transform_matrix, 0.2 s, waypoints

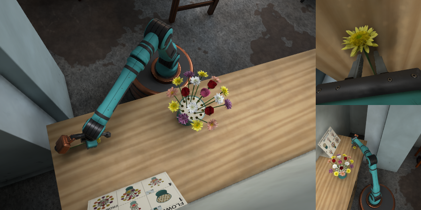R 406 -795 821, -7 -32 -94, 98 -20 0, 28. Base. Camera 729 -688 1968, -26 28 -92, 52 85 11
matrix: 0.192 0.979 -0.072 0.406 0.924 -0.205 -0.323 -0.795 -0.331 -0.004 -0.944 0.821; gripper: 0.028
base: 0.000 0.000 0.000

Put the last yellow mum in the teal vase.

matrix: 0.194 0.979 -0.064 0.405 0.924 -0.205 -0.322 -0.795 -0.328 0.003 -0.945 0.820; gripper: 0.007
